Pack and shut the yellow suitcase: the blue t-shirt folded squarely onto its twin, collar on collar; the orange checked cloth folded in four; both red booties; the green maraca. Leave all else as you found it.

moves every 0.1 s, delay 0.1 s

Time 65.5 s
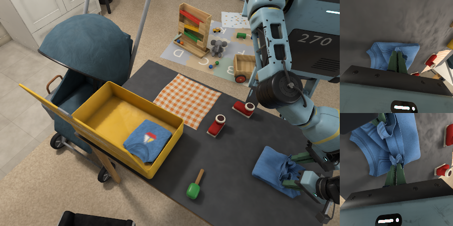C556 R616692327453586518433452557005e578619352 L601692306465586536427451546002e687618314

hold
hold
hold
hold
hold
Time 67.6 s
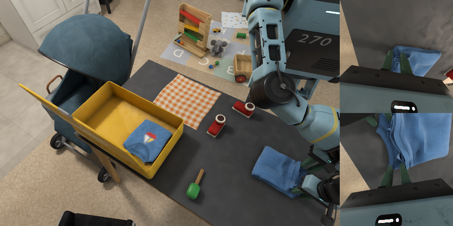C556 R627695320478598500422482560020e573619352 L611695298491597520419481556020e683612312

R500478500495499492500 L500478500495501492500
R498477502496499493500 L497477503496501493500
R497485502497499496500 L497485502497501495500
hold
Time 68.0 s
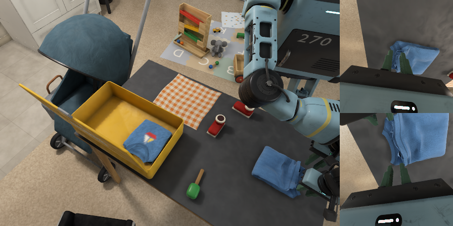C556 R626686320488599493420495559020e563616351 L611686298501599513419493558020e680605310

L501500500
hold
R499500501 L499500501500500500497
R495500502500500499500 L497500505500500499497
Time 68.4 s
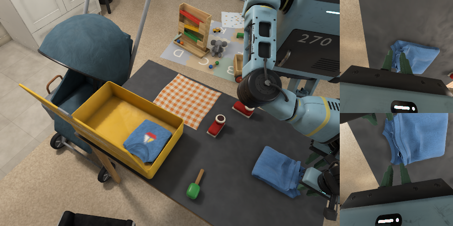C556 R626685320489599492419495559020e562616351 L611685298502599513419495558020e680604310

R490501504499500499496e488498501 L495501508
R488503505498500499500e485498502 L494503510500500498500
R488505505497499499500 L495505510501500497497
R490507503497500499500 L497507508501500496500
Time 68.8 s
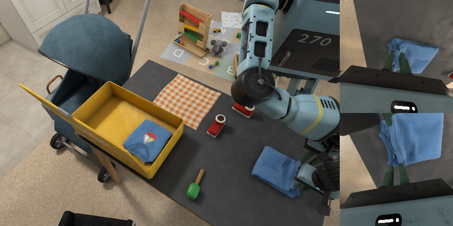C556 R622686322490599490419498559016e558615352 L609686302505599513419496558014e678604311

R493509502498500499500 L499509506500501497500
R497514500 L500514503
R499518499 L501517501
R500518499 L501518500
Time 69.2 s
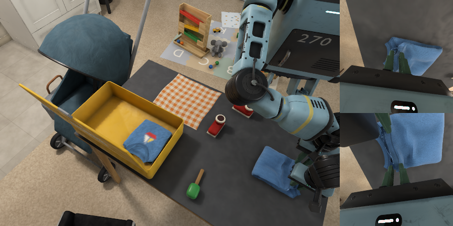C556 R620691322491599488419500559016e554617354 L609691304508599513419499559014e674607312

R500515499 L501516499
R501513500499500500497 L501513500
R501510499 L501510500
R501508500 L501508500
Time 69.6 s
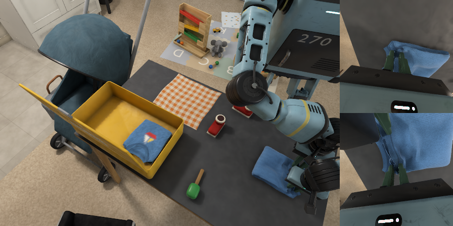C556 R620698322491599487419500559013e556621355 L609698304508599513419499559014e673611314

R500506500 L501506499
hold
hold
hold
R500496500501500499503 L500496500
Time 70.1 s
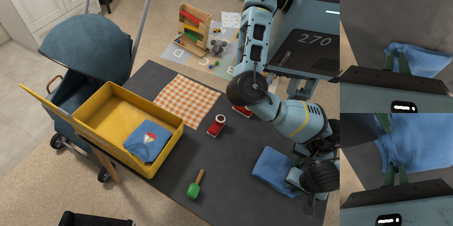C556 R620699322491599487419501559013e556622356 L609699304508599513419499559014e672612315

R500490500501500499504e497492497 L500490501500500500503
R499486500 L499485501
R498484501 L498483500
R497483501 L498484501499500500500
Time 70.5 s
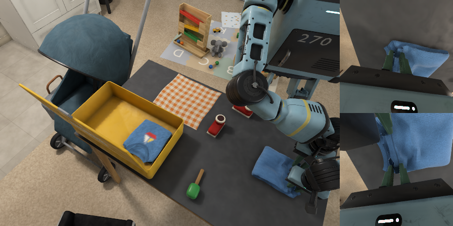C556 R620696322492599487419501559017e555620355 L609695304508599513419499559017e673610314

R497484502501500500504 L497485502499500500504
R496489504 L495488502499499500500
R494493505501500499503 L492492504499499501503
R487496509502499499500 L485496508
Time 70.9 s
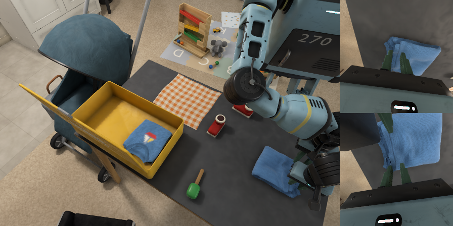C556 R619689323492599488419500559021e552617354 L608689305508599511419499559021e674606312

R480497514502499499503 L478497511499499501500
R474498519502499499500e471496509 L471498515498499501500
R471498522502499499503e468495511 L467498518498499501505
R470499522502499499500e468496514 L466499519498499501500
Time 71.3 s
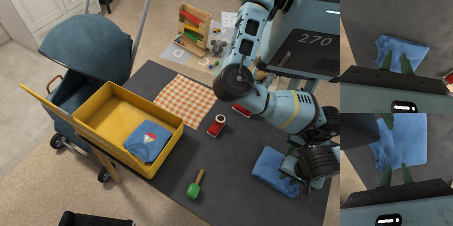C556 R611688329494599490418500558027e543616357 L599688309506599510418499558024e667606314

R471499521502499499503e470496516 L468499517498499501503
R476499517502499499500 L473499514498499501500
R482500514502499499500 L480500511498499501500
R489502509 L487501507
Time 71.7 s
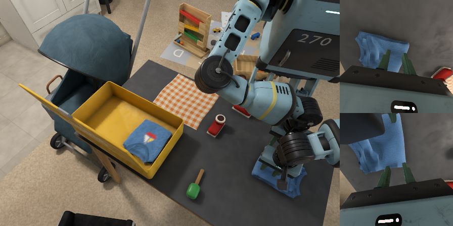C556 R599687338496600493417501556033e530614364 L585687317505600507417500556032e655607320

R494503505502500500500 L493502504499500501500
R496504503 L496504502499500501500
R497506502501500499500 L497506501
R498506502 L498507500
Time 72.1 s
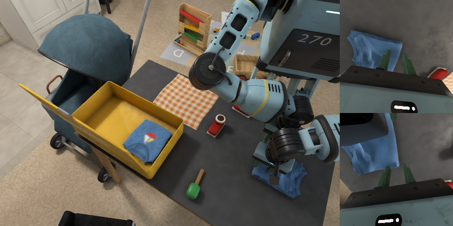C556 R595688341496600495417500556033e526614367 L581688319503600505417500556032e652607322

R499505501 L499506500499500501500
R500503500
L500501500
hold
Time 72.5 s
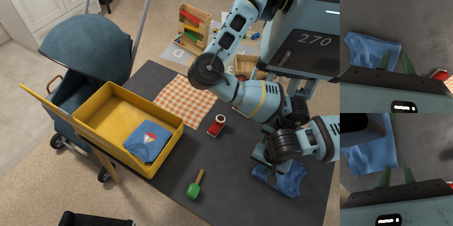C556 R595690341497600495417500556033e526615368 L581690319502600504417500556032e652609323

R500500500501500500500
hold
hold
R501502498 L500502500
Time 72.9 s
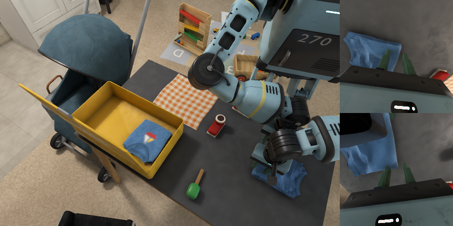C556 R595690341497600496417500556033e526615367 L581690319502600504417500556032e652609323

R502505497 L500505501
R502508497 L500507501
R502508498 L500508500
R501509498 L500509500
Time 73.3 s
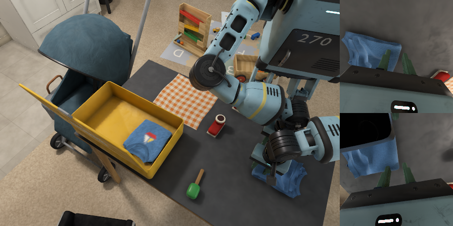C556 R595692340497600496417500556033e527617367 L581692319502600504417500556032e651610324

R500510499 L500510500
R500510500 L500510500
R500510500 L500510500
R500509500e502502499 L501509500
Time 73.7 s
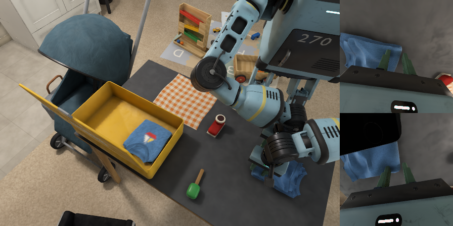C556 R596696340497600496417500556033e528619368 L581696320502600505417499556032e650612325

R500509500e502501499 L500509500
R500507500 L500508500
R500506500 L500506500
R500506501 L500505500
